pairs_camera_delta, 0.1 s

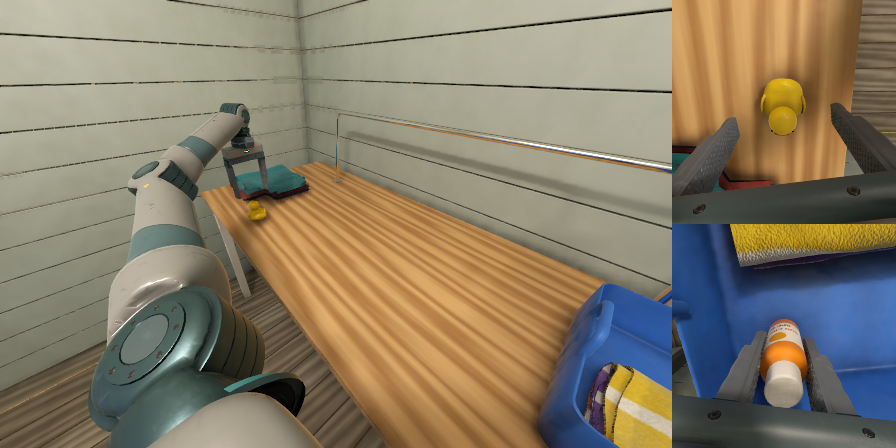R 772 334 303, 0 83 56, -43 -51 75, 40. L -320 -129 854, -1 82 57, -68 41 -61, 105. Base. Head 50 34. Camera 507, 0 -83 -56

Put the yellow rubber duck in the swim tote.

R: position x=+0 y=+3 z=+1 grip=-3 | L: position x=+0 y=+0 z=+0 | base forward=+0 left=+0 turn_left=+0.0
